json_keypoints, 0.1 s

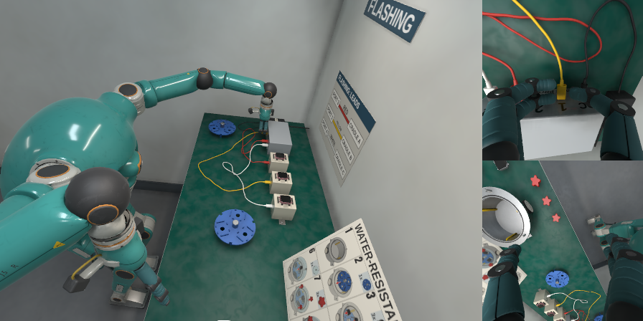R 337 -428 278, -1 0 -100, -90 43 0, 126, tips 0 -75 146, 12 74 147, -12 74 147. L 644 458 51, 2 12 -99, 2 99 12, 17, tips 0 18 129, 12 -17 131, -12 -17 131. Base. Camera 499 -629 769, 4 76 -65, 99 3 10
{"right": {"points": [338.2, -427.2, 397.6, 403.4, -459.2, 277.3, 271.5, -396.3, 277.9], "thumb": [0.0, -74.9, 145.6], "index": [11.5, 73.7, 146.7], "middle": [-11.5, 73.6, 146.7]}, "left": {"points": [641.7, 443.2, 170.6, 644.6, 476.0, 53.7, 644.0, 439.1, 49.2], "thumb": [0.0, 17.6, 129.4], "index": [11.5, -16.8, 130.6], "middle": [-11.5, -16.5, 131.0]}, "base": [0.0, 0.0, 0.000]}

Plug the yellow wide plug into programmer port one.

{"right": {"points": [338.4, -427.1, 397.3, 403.6, -459.1, 277.1, 271.8, -396.1, 277.6], "index": [11.5, 73.6, 146.8]}, "left": {"points": [640.8, 442.9, 172.7, 643.5, 475.9, 55.9, 642.9, 438.4, 51.4], "thumb": [0.0, 17.4, 129.7], "index": [11.5, -16.6, 130.6], "middle": [-11.5, -16.0, 130.9]}}
